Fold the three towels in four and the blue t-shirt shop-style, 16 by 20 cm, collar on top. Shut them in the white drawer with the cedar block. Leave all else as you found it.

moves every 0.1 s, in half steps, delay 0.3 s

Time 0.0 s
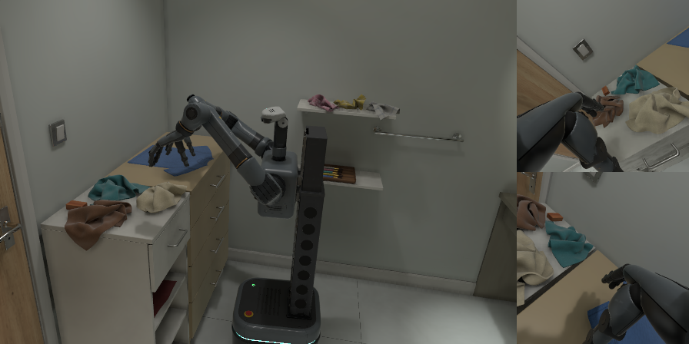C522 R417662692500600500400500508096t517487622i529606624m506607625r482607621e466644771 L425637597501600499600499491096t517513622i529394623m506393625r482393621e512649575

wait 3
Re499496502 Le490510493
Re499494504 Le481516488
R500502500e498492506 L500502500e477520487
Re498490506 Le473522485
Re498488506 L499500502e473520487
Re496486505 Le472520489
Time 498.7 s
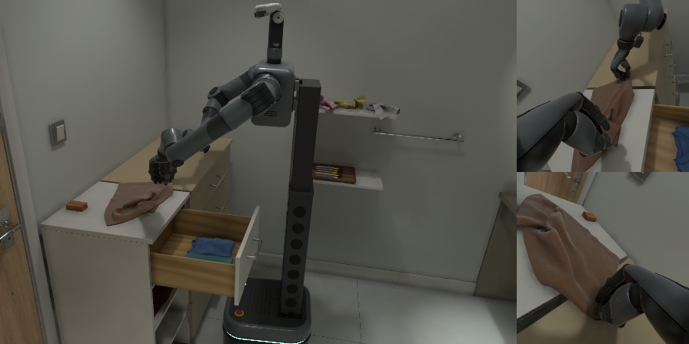C522 R405690679500600500402500480002t517538623i524558625m506556624r487551621e454611767 L417660607501600500565500424006t517464624i525442625m506442624r486442621e502568567

R512504548
R513504546501502498500
R510504543501502498500
R509504538
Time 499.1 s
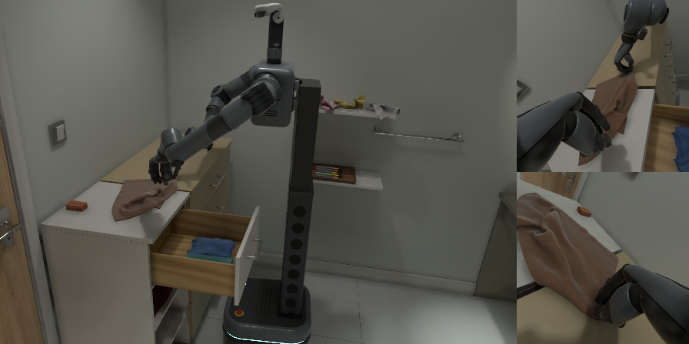C522 R407690688499600500402499482002t517538623i524557625m506556624r487551621e457611775 L417660607501600500565500424006t517464624i525442625m506442624r486442621e502568567

R508504530501502498500
R506504521
R503504511
hold
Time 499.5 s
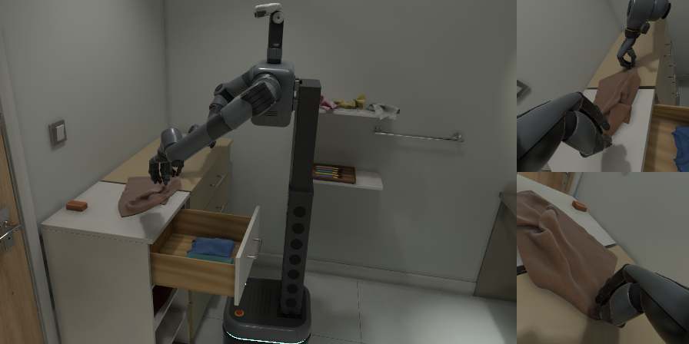C522 R409690697500600500401500483002t517538623i524557625m506556624r487551621e460610783 L417660607501600500565500424006t517464624i525442625m506442624r486442621e502568567

hold
R502504507
R504504516500502500500
R507504525
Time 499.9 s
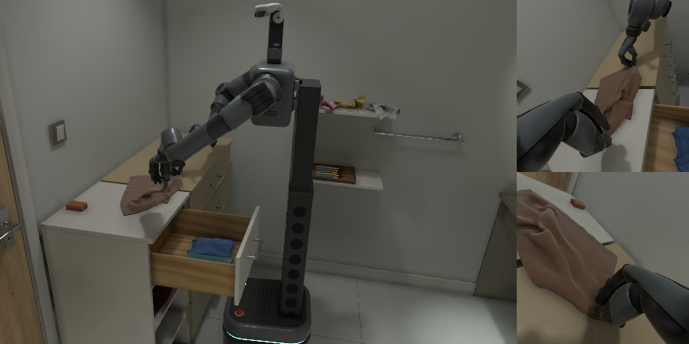C522 R410690699500600500401500484002t517538623i524557625m506556624r487551621e461609785 L417660607501600500565500424006t517464624i525442625m506442624r486442621e502568567

R510504535500502500500
R513504540500504500500
R514504544
R513504546501504498500
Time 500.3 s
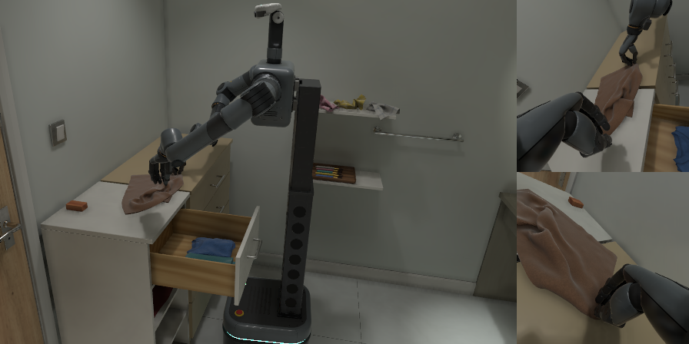C522 R411690703500600500401500484002t517538623i524557625m506556624r487551621e462609787 L417660607501600500565500424006t517464624i525442625m506442624r486442621e502568567

R515504546501504498500
R515504546500504500500
R513504546
R514506548500504500500
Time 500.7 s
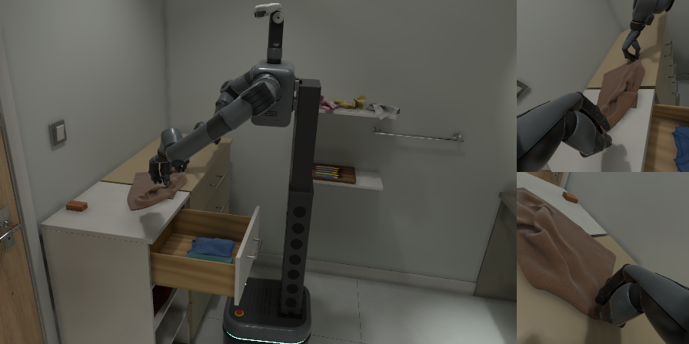C522 R413690711500600500401500487002t517538623i524557625m506556624r487551621e467608794 L417660607501600500565500424006t517464624i525442625m506442624r486442621e502568567

R514504548
R515504546502504499500
R515504546
R514504544500504500500
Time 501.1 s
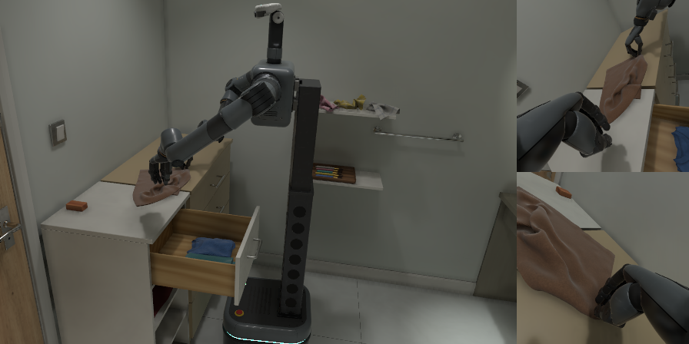C522 R417690721499600499401499490002t517538623i524557625m506556624r487551621e473605801 L417660607501600500565500424006t517464624i525442625m506442624r486442621e502568567

R511506539
R509504532501502498500
R509504526501502498500
R505504516
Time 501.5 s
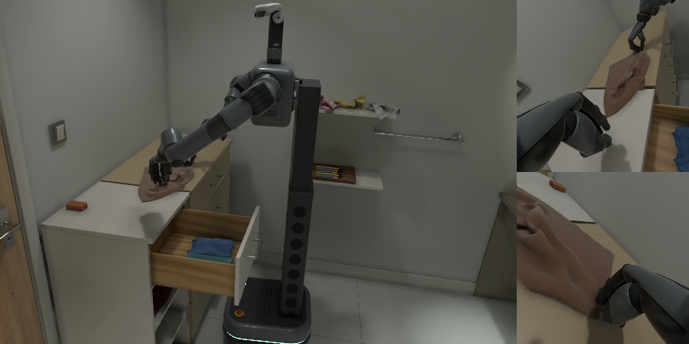C522 R419690730499600500400499492002t517538623i524557625m506556624r487551621e479603806 L417660607501600500565500424006t517464624i525442625m506442624r486442621e502568567

hold
R501504504
hold
hold
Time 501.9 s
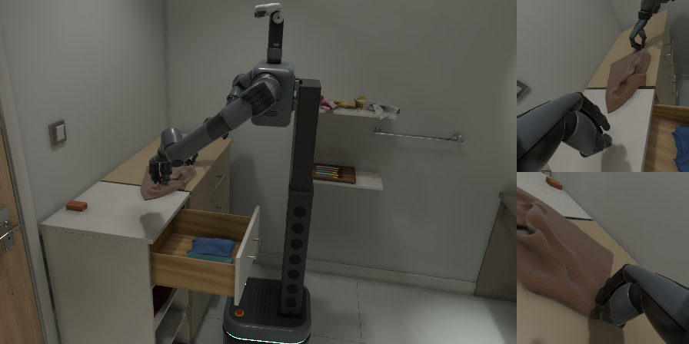C522 R421690734500600500400500493002t517538623i524557625m506556624r487551621e482601809 L417660607501600500565500424006t517464624i525442625m506442624r486442621e502568567

R501492504
R500478506
R495464509500502500500
R490456512500504500500t500498500i500502500m500502500r499507500
R483452516500506500500
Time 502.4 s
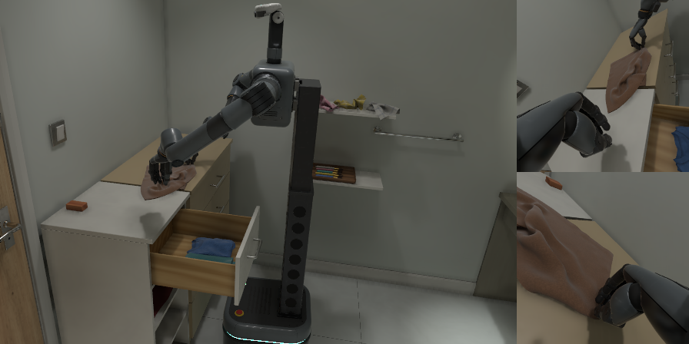C522 R421690735500600500400500493002t517538623i524557625m506556624r487551621e482600810 L417660607501600500565500424006t517464624i525442625m506442624r486442621e502568567

R481460515i500501500
R489480509
hold
hold
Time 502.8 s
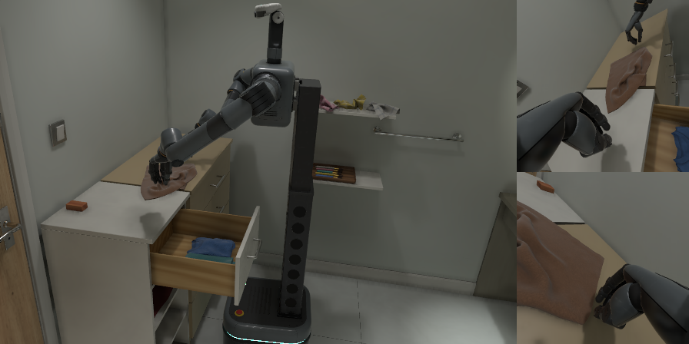C522 R418680738500600500400500496005t517536624i525558625m506558624r487557620e483595812 L417660607501600500565499424006t517464624i525442625m506442624r486442621e502568567

hold
L500500500
L493500504501496502500
L481502507506490508500
L471502512509484513500e505518497
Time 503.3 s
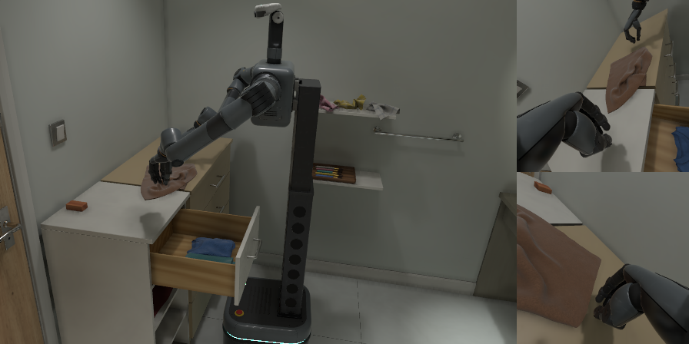C522 R417678739500600500400500496006t517536624i524558625m506558624r486558621e483593813 L417660607501600500565499424006t517464624i525442625m506442624r486442621e502568567

L462502515509478517500e501518498
L453502517511472520500e501530498
L446504519512466521500e498542499
L444506520514460521500e496550501
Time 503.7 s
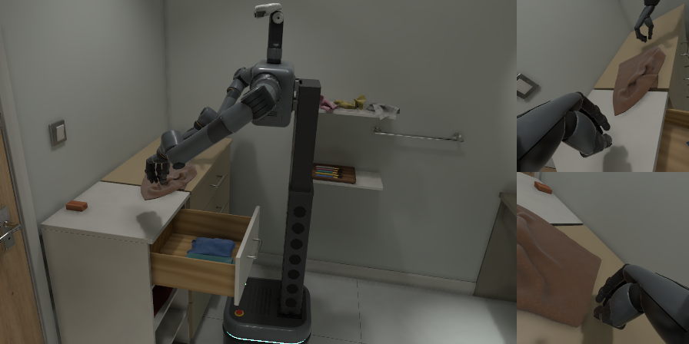C522 R417678739500600500400500496006t517536624i524558625m506558624r486558621e483593813 L412661609493600504571508430006t517464624i525442625m506442624r486442621e503571567

L442506520515456519500
L446510519516452517500
L452516521514450515500e484562510
L463524524512450508500e481564513
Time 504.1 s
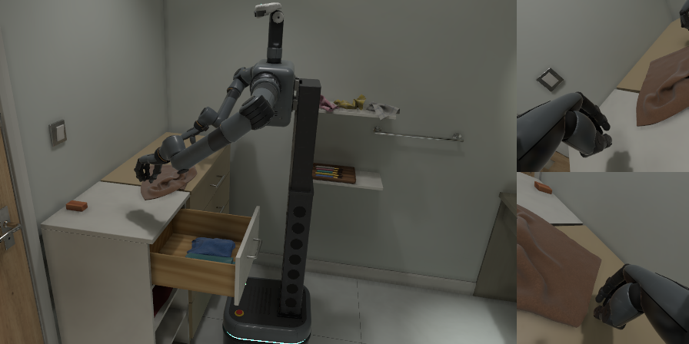C522 R417679739500600500400500496006t517536624i524558625m506558624r486558621e483593813 L399662613477597509585525453006t517464624i525442625m506442624r486442621e502579567

L472526529510448501500e476564518
L475520534514448496500e464558522
L478512539516448490500e453544523
L485510543515450484500e446538527
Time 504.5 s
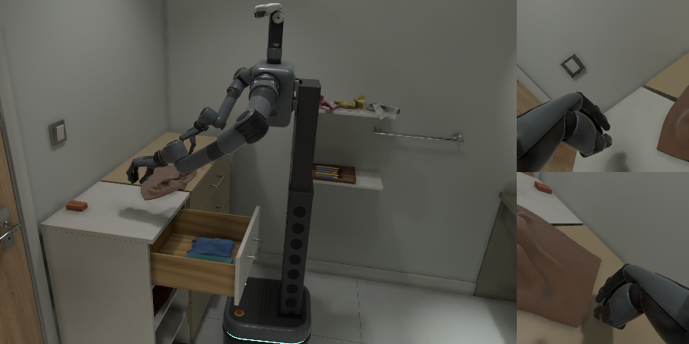C522 R417678739500600500400500496006t517536624i524558625m506558624r486558621e483593813 L390665617466594509593535485006t517464624i525442625m506442624r486442621e498591568

L498512547513456479500e443532530
L511514552508462475500e443522529
L522512551502468473500e445518529
L527510548498476474500e452514527
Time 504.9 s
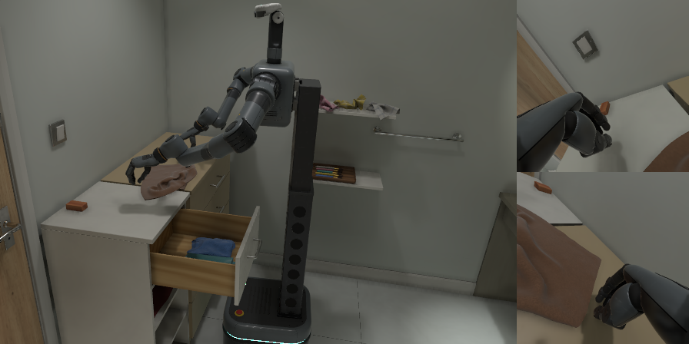C522 R417678739500600500400500496006t517536624i524558625m506558624r486558621e483593813 L385669626472596507592525529006t517464624i525442625m506442624r486442621e489601574

L529508542496482478500e456510526
L529504534496488480500e464504522
L525502527495492484500e471502518
L517500518495494488500e479502514
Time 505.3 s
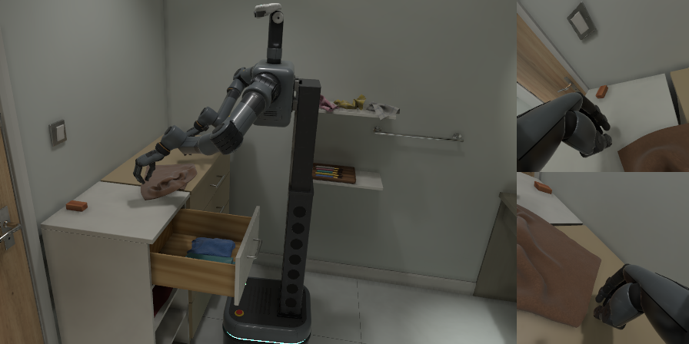C522 R417678739500600500400500496006t517536624i524558625m506558624r486558621e483593813 L391672637489599504587508549006t517464624i525442625m506442624r486442621e477606580

L512500510498496493500e487502509
L505500504
hold
R500498500
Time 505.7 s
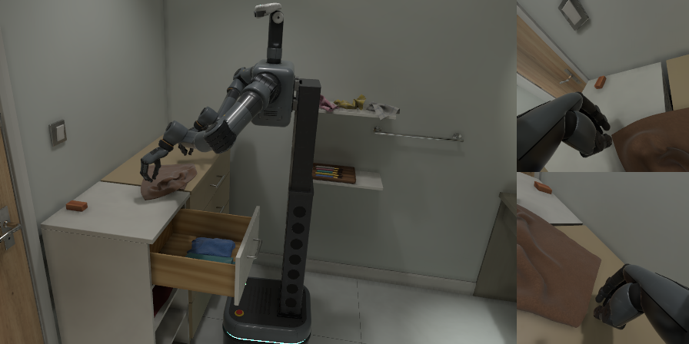C522 R417678739500600500400500496006t517536624i524558625m506558624r486558621e483593813 L396672642499600500584501555006t517464624i525442625m506442624r486442621e471606584

hold
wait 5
R490496497t500494500i501505500m500506500r499506500 L500502500t500506500i501494500m500494500r499494500
R480492492t500489500i501511500m500511500r499510500 L500504500t500512500i501489500m500489500r499490500
R468488488t500484500i501516500m500515500r499512500 L500508500499500498500t500516500i501484500m500485500r499489500
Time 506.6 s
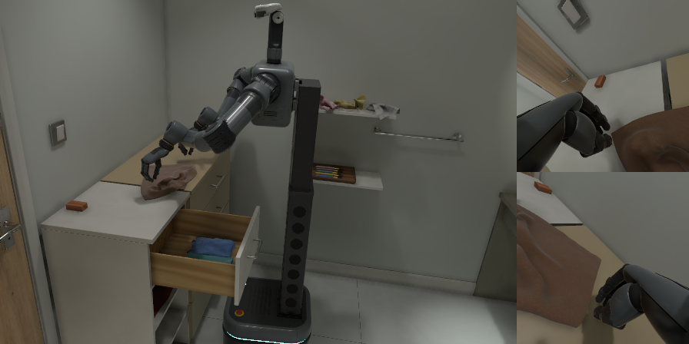C522 R417678739500600500400500496006t517536624i524558625m506558624r486558621e483593813 L396672642500600500584500555006t517464624i525442625m506442624r486442621e471607584

R459486485t500484500i502516500m500516500r499514500 L499510502t500516500i501485500m500485500r499488500
R451486481r499512500 L499512502500498500500i501490500r499488500
R450490480 L499512502
R448494478 L499512502500498500500m500498500
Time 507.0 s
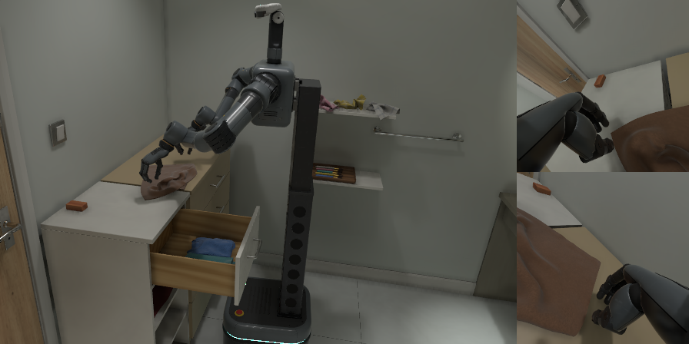C522 R414677738500600500400500496020t517529624i525565625m506566624r486565621e480593811 L396673642500600500584500555021t517472624i525434625m506434624r486435621e471607584

R448498478e463502472 L499512502
R448504478499502502500 L499512502500498500500
R447506475 L499514502
R447510475 L499514502
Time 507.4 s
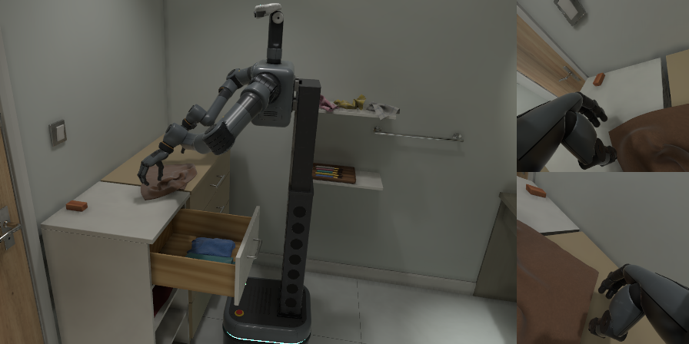C522 R404675734500600500400500496047t517515624i526578625m506579624r485578621e473594806 L396675642500600500583500556047t517485624i526422625m506422624r485422621e470609585

R449510476499502502500 L499514502500498500500
R456516478 L499516502
R462520482 L499518502
R471528487 L499520502
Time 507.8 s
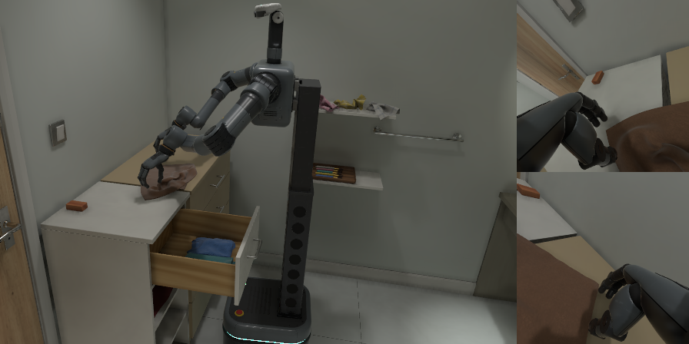C522 R392676728500600500400500497047t517515624i526579625m506579624r485579621e465597799 L396678643500600500582500557047t517485624i526422625m506421624r485421621e470610587

R478532489e485514473 L499522502
R485530493 L499518502
R491520495 L501514502
R499512498
